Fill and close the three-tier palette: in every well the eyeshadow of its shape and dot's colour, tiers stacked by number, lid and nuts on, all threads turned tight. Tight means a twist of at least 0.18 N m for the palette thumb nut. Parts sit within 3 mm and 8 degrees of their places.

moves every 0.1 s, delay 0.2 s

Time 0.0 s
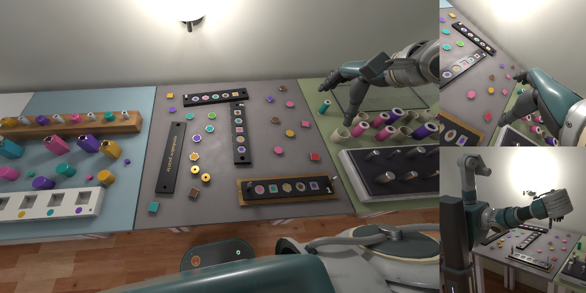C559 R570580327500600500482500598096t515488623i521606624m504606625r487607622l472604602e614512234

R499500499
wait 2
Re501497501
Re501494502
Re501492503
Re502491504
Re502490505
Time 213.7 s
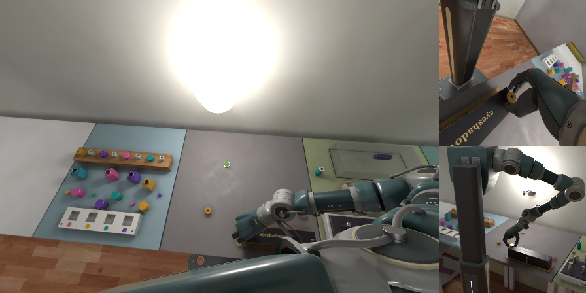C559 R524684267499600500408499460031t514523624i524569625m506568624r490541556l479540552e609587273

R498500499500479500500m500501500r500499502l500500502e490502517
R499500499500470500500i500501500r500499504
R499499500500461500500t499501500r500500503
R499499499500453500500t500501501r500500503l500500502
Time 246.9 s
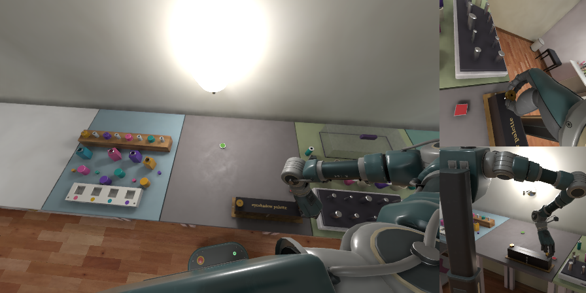C559 R580681290500600501571501429020t515530624i523565625m506565625r490543556l478541551e609575281

R499504499
R499504499
R499503498
R499502498
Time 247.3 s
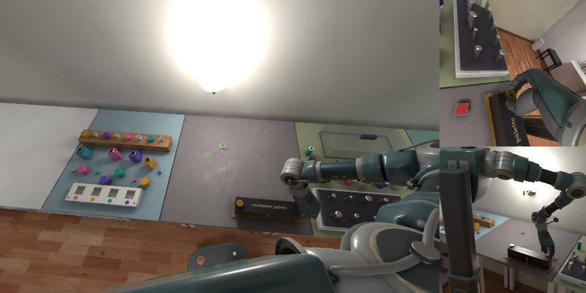C559 R580683290500600501571501429020t515530624i523565625m506565625r490543556l478541551e608576282

hold
hold
R499499498500507500500
R499499498499515500500
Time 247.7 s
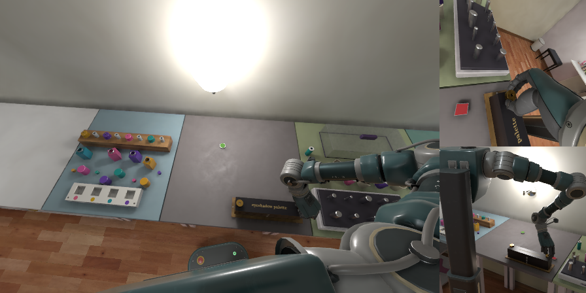C559 R580683290500600501571501429020t515530624i523565625m506565625r490543556l478541551e608577282

R500499498499524500500
R500499498500532499500
R500499497501541499500
R499499497500547500500
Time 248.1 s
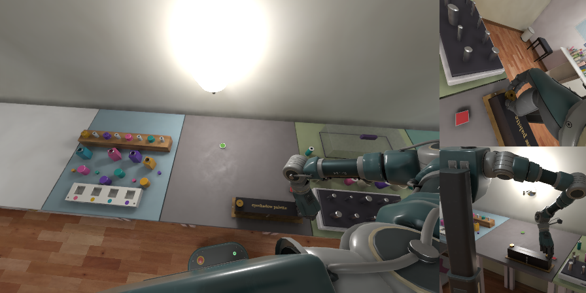C559 R580683289500600500545500411020t514529624i524565625m506565625r490543556l478541551e609576280

R499499497500550500500
R499499498501551500500
R499499498501551500500t502513497m500496499
R498499498500551500500
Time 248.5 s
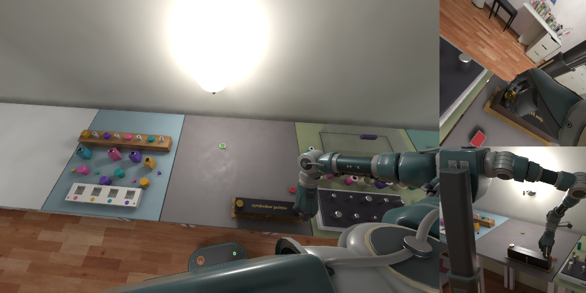C559 R580683289500600500479500402020t514529624i523564625m506564625r490543556l478541551e613574274

R498499498500551500500
R498499498501551500500
R498499498501551500500
R498499499501550500500
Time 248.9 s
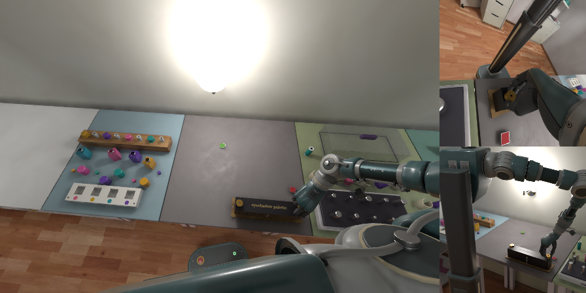C559 R580683289500600500419500441020t514528624i523564625m506564625r490543556l478541551e617569266

R498499499500544500500
R498499499500537500500t502511497i500496499m500497499
R498499499501529500500t501503500i500499500m500499500
R498499499501521499500t500499500i500501500m500501500
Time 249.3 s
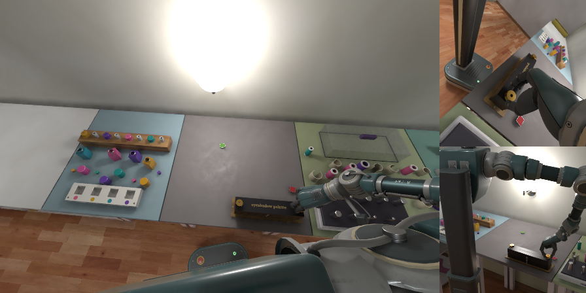C559 R580683290500600499400500500020t514529624i524564625m506564625r490543556l478541551e620563260

R498499499500511499500t500498500m500501500
R499500499500504500500i500502500m500502500
Rt501498500i500503500m500502500
Rt501496500i500504500m500504500
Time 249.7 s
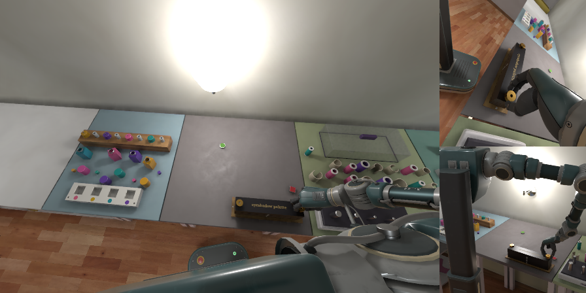C559 R580683290500600500402500520024t513526624i524565625m506566625r490543556l478541551e621562258

hold
Rt500498500i500502500m500503500r500499502l500499501
R498499499500498500500i500502500r500498506l501497503
R498499499500492500500t501500500r500499505l501498505
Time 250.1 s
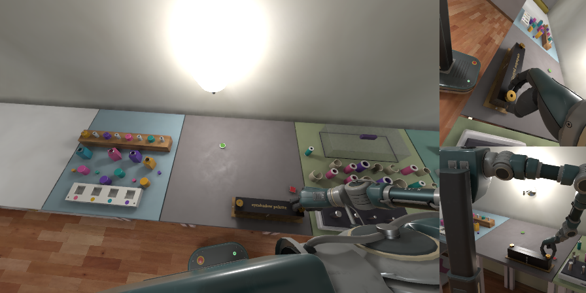C559 R580683290500600500402500520031t514523624i524569625m506570625r490543556l478541552e621562258

R498499500500484500500r500499503
R498499500500475500500r500500502l500500502
R499500499500466500500r500500502l500500502
R499500499500456500500r500500502e493512518
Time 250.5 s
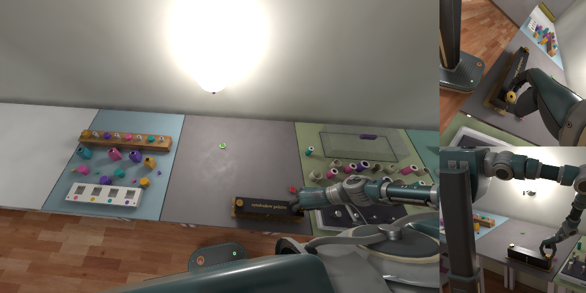C559 R579683290500600500400500499033t515523624i524570625m506570625r490541562l479539556e621563260

R500500499500449500500r500500502l500500502
R500499500500446500500r500500502l500500502
R500499499499445500500
R499499500499445500500r500499501
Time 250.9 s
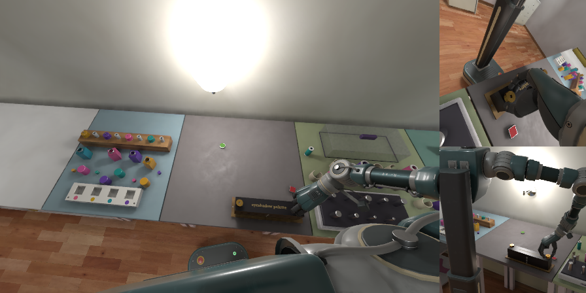C559 R579683289500600501423500436033t515523624i524570625m506570625r490541564l478539558e617569267

R499500499499445500500r500499501
R499500498499445500500e487510522
R499499499500445500500
R498499499500444500500
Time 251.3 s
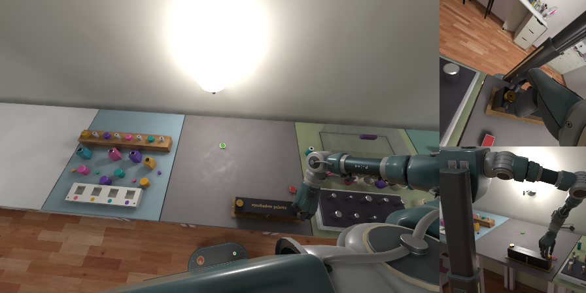C559 R580683289500600500490500400033t515523624i524570625m506570625r490540566l478539559e612574275

R498500498499444500500
R498500499499445500500
R498500499499446500500
R498500499500452500500e496502505
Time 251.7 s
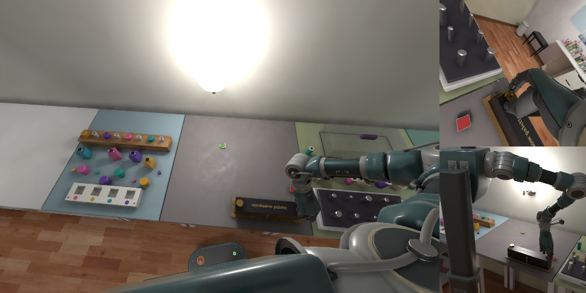C559 R580683289500600500564500423033t515523624i524570625m506570625r490540566l478539559e609577281

R499499498500460500500t500503500i500498500m500497500
R499499499500469500500t500508500i500493500m500495500
R499500499500479500500t500510500i500490500m500495500
R499500499500496500500t500504500i500496500m500495500
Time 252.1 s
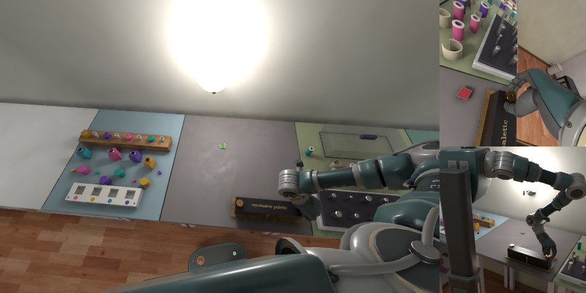C559 R580683290500600500596500472028t515525624i524568625m506568625r490540566l478539559e608577282

R499500498500512500500t500498500i500498500m500495500
R500500498500525500500t500504498m500498499
R500500498500534500500t501511497i499496499m500497498r500500498l501500498
R499500499501544500500t501513497i499496499m500497498r500500497e502496499
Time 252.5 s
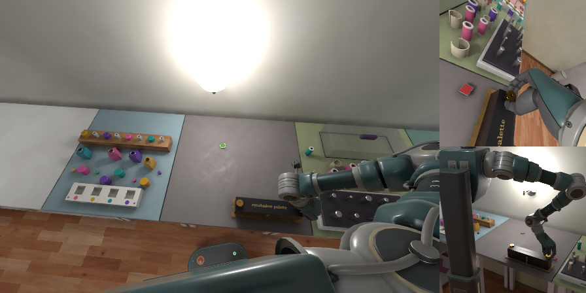C559 R580683289500600500593500463022t515527625i524564625m506564626r490540566l478539559e608578282

R499499498501551499500i499496499l501501497
R499499498500555499500r500500497
R499499498500555500500i499495498m500495498r500500497l501500498
R499499497500555500500t502512497i499494498l500500498
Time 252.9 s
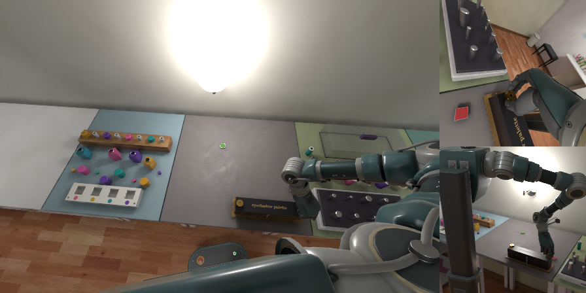C559 R580683289501600500548500412020t515529624i524564625m506565625r490540563l479540556e609576280

R499499497500555500500m499494498r500500497l500500498
R498499498500555500500t502514496l500500498
R498499498501555500500r500501497l500501498
R498499498501555500500l500501498
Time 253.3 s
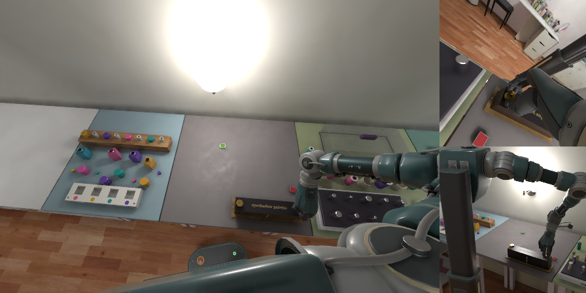C559 R580683289501600500472500404020t515529624i524563625m506564625r491540559l479540554e613573273

R497499498501554500500l500501498
R497499498501554500500r499501499
R497499498501554500500
R497499498501548500500
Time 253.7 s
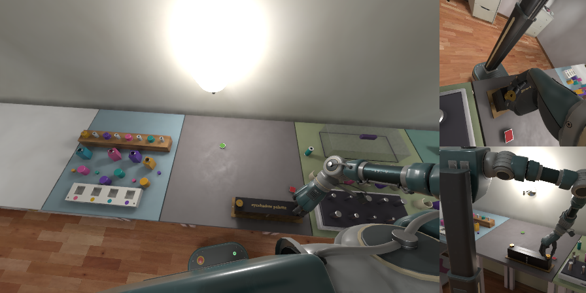C559 R580683290501600500412501452020t515529624i524563625m506564625r490541557l479541552e618568265

R497499498501540500500t501511498i499496499m500496499r500501499l500501499
R497499499501530500500t500504499i500499499m500499499r501500500l500501500
R497499499500522500500t500499500i500501500m500501500l500500501
R498499499500512501500t501499500i500502500r500499501l500499501
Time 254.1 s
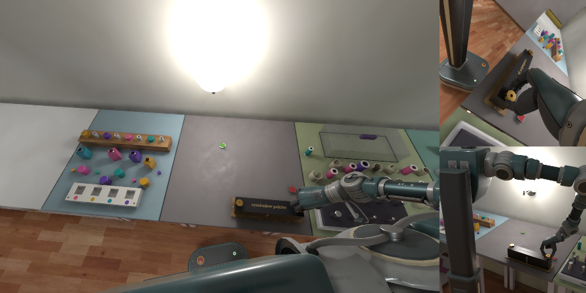C559 R580683290501600500400501509020t515528624i523563625m506564625r490542556l478542551e621563259

Rt501499500i500503500m500502500
Rt501498500i500503500m500503500
Rt501496499i500505500m500505500r500500501l501500501
Rr500500503l500500503
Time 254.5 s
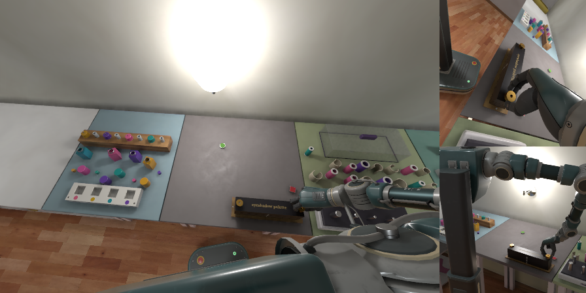C559 R580683290500600500402500520025t515526625i524566625m506567625r490541557l478541552e621562258

Rt500498500r500499503l500499503
R498500499500499499500i500502500
R498500499500492500500r500501504l501498503
R498499499500484500500r500501504l501499503
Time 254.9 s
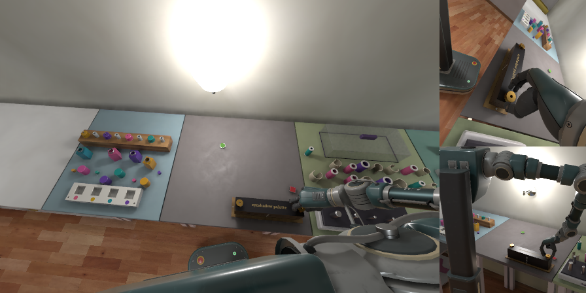C559 R579683290500600500402500519032t515523624i524570625m506571625r490540560l478540555e621562258

R499499499500475500500l501499503
R500500499500466500500m501500500r500500502
R499500500500456500500l500500502e493512518
R500500500500449500500r500499501
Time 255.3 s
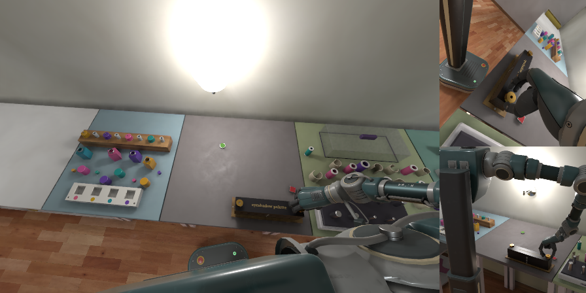C559 R579683289500600500401500486033t515523624i524571625m506571625r490541564l479538558e620565261

R499499500500446500500r500499501
R500499499499445500500
R499499499499445500500
R499500499499445500500
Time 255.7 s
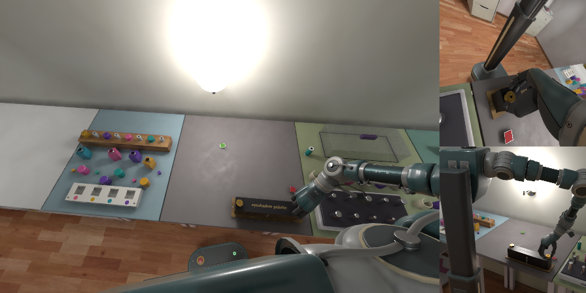C559 R579683289500600501437500423033t515523624i524571625m507571625r490540566l479539560e616570269

R499500499499445500500
R499499499500444500500e488508519
R498499499500444500500
R498499499499445500500
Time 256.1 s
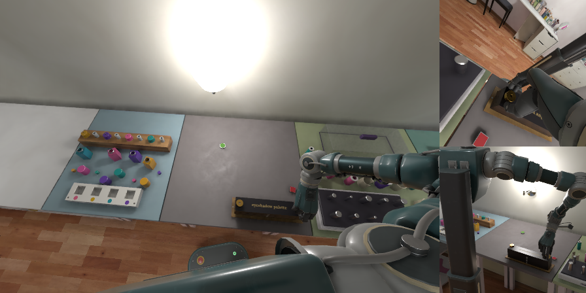C559 R580683289500600500510500400033t515523624i524571625m507571625r490540566l479539560e611575277

R498500498499445500500
R499500498499446500500
R498500499500452500500e496501506
R499500499500460500500t500503500i500499500m500498500
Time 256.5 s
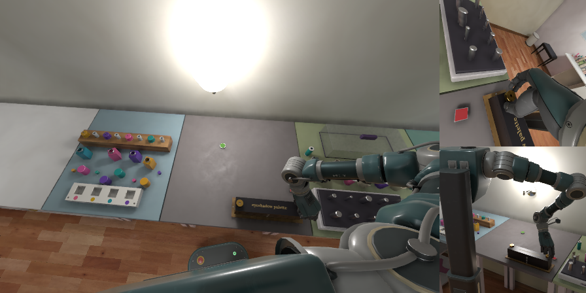C559 R580683289500600500577500436033t515523624i524571625m507571625r490540566l479539560e608578281

R498500499500469500500t500509500i500493500m500492500
R499500498500479500500t500505500i500495501m500495500
R499499498500496500500t500505499i500499500m499498499l500501499
R499499499500512500500t500508497i499498499m499497498r500500497l501501498
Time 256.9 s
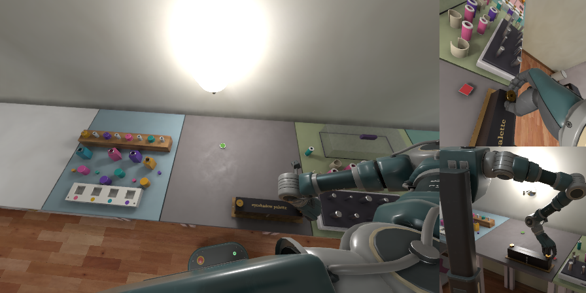C559 R580683289500600500597500478023t515528625i524566625m507566625r490540566l479539560e608578282

R499500499500525500500t501513496i499496498m499495498l501500497
R500500499500534500500l501500497
R500499499500544499500i500495499m500495499r500500497
R500499498500551499500t502511497i500495499l501500498
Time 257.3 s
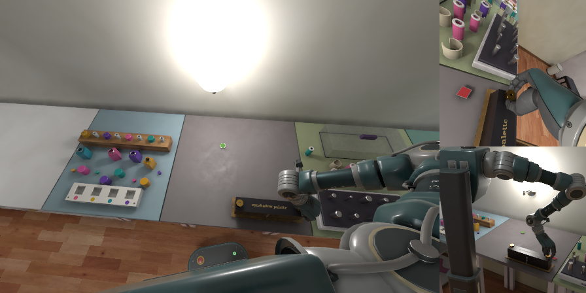C559 R580683289500600500587500451020t514530623i523566625m506565624r491540563l479539557e608578282

R500499498501555499500i499494499r500500497l500500498
R500499498501556500500t503512497r500500497l500500498e509491490
R500499497501556500500l500500498
R500499497500556500500r499501497l500501498
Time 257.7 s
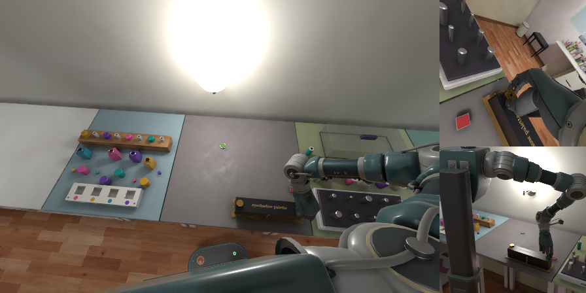C559 R579683289500600500531500405019t514530624i524565625m506564624r491540560l479539554e610576279

R500499497500556500500
R499499497500556500500
R499499497500556500500r500501499l500501499
R498500497501556500500
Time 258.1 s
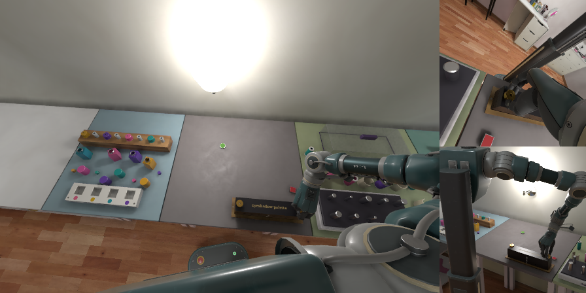C559 R579683289500600500454500411019t515530624i523565625m506563624r490541557l479540552e615572271

R498500498501555499500
R498499497500554500500r500502499l500501499
R497499498500549500500
R497500498501542500500t502510497i500497499m500498499r500501500
